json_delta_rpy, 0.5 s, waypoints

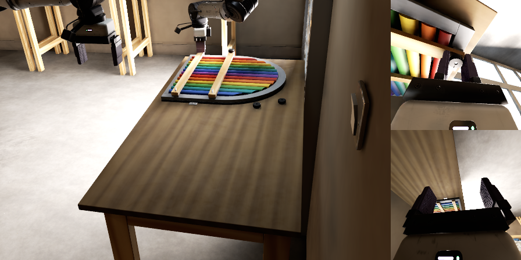R 442 73 298, 0 0 -100, 0 -100 0, 94. L -341 159 56, 0 0 -100, -98 -19 0, 27. Base. Camera 1387 594 669, -83 -23 -50, -24 97 -6

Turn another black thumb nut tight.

{"right": {"position": {"x": 0.2, "y": 0.4, "z": 0.2}}, "left": {"position": {"x": 1.2, "y": -0.2, "z": 11.0}, "grip": 0.38}, "base": {"forward": 0.3, "left": 0.1, "turn_left": 0.0}}
